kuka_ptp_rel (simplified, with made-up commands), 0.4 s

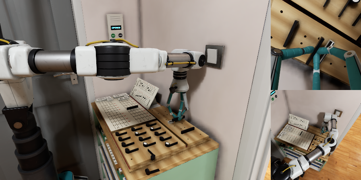R joints 94 34 -99 51 -85 83 104, 712 -261 843, 0 0 -100, -5 100 0, 2, tips 0 -10 199, 4 4 199, -4 4 198. Torso joints 299. Base. Camera 280 -841 1249, 33 88 -34, 93 -37 -5

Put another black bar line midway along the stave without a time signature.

PTP_REL {A1 0.09, A2 0.21, A3 0.02, A4 0.67, A5 -0.06, A6 0.04, A7 0.46}
GRIP(14.7)
